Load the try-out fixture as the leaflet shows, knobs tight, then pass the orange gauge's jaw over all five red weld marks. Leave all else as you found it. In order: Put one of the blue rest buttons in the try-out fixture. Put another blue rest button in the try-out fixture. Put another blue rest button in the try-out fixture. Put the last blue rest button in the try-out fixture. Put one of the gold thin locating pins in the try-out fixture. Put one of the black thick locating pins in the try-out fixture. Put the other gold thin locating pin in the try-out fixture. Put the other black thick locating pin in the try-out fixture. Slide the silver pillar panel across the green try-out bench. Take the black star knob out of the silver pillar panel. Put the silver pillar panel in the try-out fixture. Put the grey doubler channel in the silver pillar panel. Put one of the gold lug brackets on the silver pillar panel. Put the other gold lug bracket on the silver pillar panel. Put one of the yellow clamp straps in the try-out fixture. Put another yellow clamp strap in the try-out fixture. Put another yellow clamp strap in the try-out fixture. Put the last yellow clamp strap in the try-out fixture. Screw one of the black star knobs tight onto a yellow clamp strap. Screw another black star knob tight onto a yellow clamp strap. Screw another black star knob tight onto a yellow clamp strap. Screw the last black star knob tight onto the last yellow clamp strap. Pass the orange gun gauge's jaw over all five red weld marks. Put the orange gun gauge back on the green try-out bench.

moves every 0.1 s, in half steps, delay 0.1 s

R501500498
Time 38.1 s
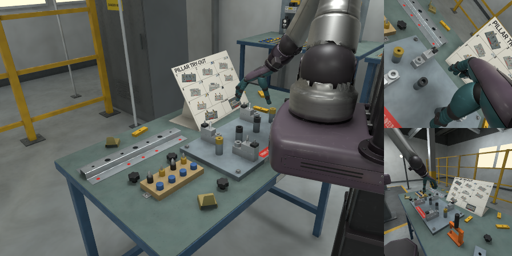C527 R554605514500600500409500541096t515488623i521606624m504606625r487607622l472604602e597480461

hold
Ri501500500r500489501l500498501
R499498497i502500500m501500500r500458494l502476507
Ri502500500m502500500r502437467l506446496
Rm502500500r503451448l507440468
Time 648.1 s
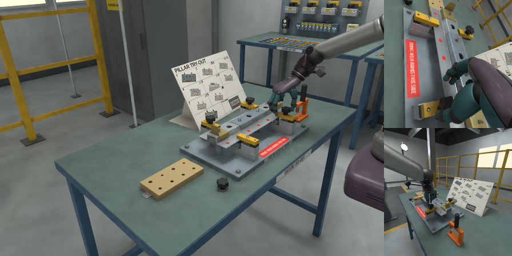C527 R584622523501600500403501477059t516503624i524576626m506577625r490540566l479540559e669529484

R465500526500462500500t500516500
R485500540500462500500t493515500
R513502546500462500500t490508500
R536502538499462502500t489501500
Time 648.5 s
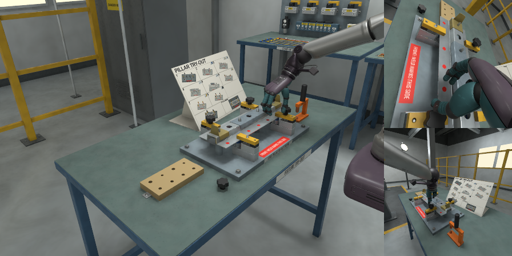C527 R578622526501600500409501458037t523524624i524576626m506577625r490540566l479540559e666535492

R554502518500460500500t491495500
R562502495500460500500t494490501
R559502471500462500500t499487501
R553502454500464500500t504487502
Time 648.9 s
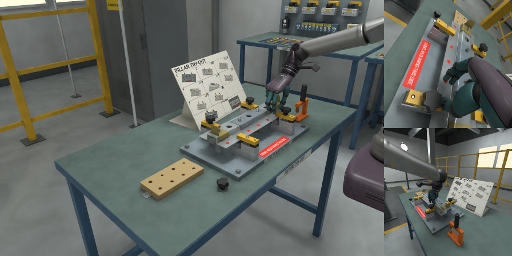C527 R585622529500600501420500440036t506525623i524576626m506577625r490540566l479540559e668539495

R543502455498474499500t508492502
R533500470t511499501
R512498507t510503501
R497496535t506505500
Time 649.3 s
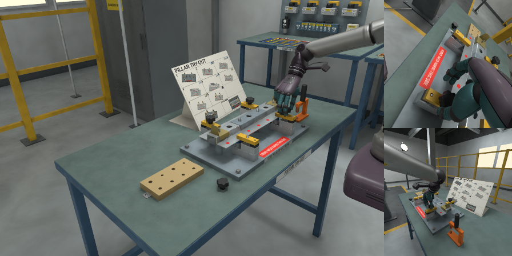C527 R592622524500600500429500430049t514512625i524576626m506577625r490540566l479540559e671539493

R490496538t501504500
Rt498505500i500494500m500495500
R498500508t498505500
R502502501t499505500i500494500m500495500
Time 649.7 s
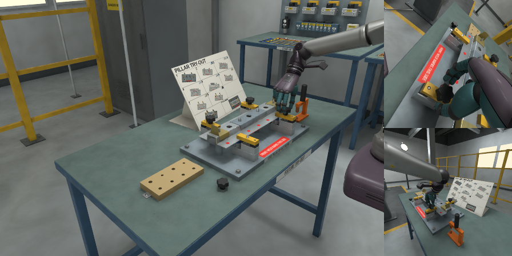C527 R591622529500600500429500430041t516517625i524573626m506574625r490540566l479540559e669541496

Rt499505500i500494500m500495500
R500502500t500505500i500494500m500495500
Rt500505500i500499500m500501500
Rt500506499i500496499m500498499
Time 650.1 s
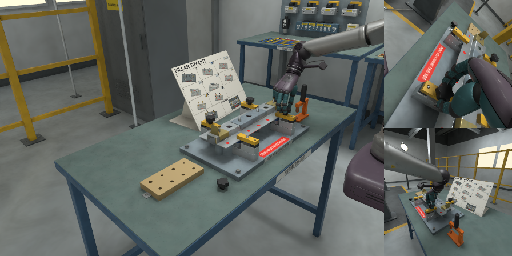C527 R590622529500600500429500430032t515522625i524568626m506570626r490540566l479540559e669541496

Rt501517495i499490497m500492497r500501498l500500498
Rt502527491i498483495m499485495r500500497
R501500498500508500500t503530489i497482494m499484494r500500497l500500497
R501500498502546501500i497482494m499484494r500500497
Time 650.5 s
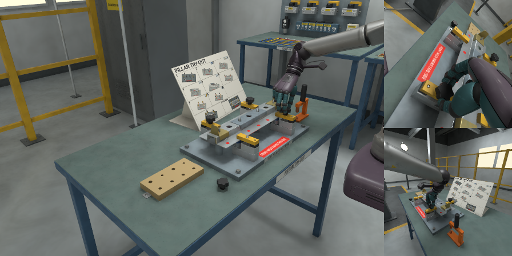C527 R591622529500600500428500430029t515525624i524568626m506569625r490540563l479540557e669541496

R499498497502594501500r500500497l501501498
R501498498502632501500t502527491i498484495m500486495r500500497l501501498
R501498498500650500500t503530490i498482495m500485495r500500497l500501498
R501500498500656500500t503528491i498484496m500487496l500500498
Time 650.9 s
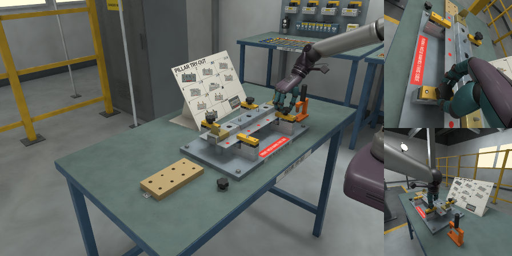C527 R590622529501600500402501481029t514524624i525566625m507569625r490540560l479541554e672530483

R501500498502652501500t504531489i497484495m499485495r500501497l500500498
R504500497502630501500t506531489l500501498
R501500498502602501500t509531489
R503500499502578501500t512531489r499501499l500501499
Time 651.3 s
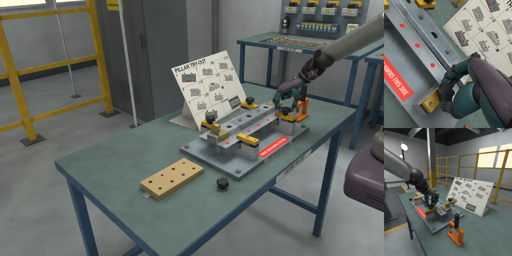C527 R590622529500600499414501552027t508525623i525565625m506568625r491541557l478542552e660515466

R503498499503568499500e412464440
R503498499503562499500t514530490m500485494r499501499l500500499
R501498498503558499500
R501498498500552500500t516530489i496484494r500502499e416484449
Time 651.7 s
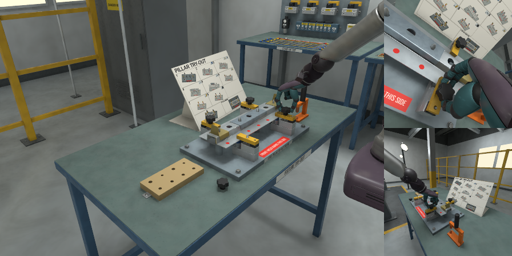C527 R591622529500600500437500578026t508526623i525565625m507568625r490542556l478542551e646510457

R501498498500546500500
R501498498500544500500t518530489r500501500
R501498498500544500500e431496460
R501498498500544500500t520530489
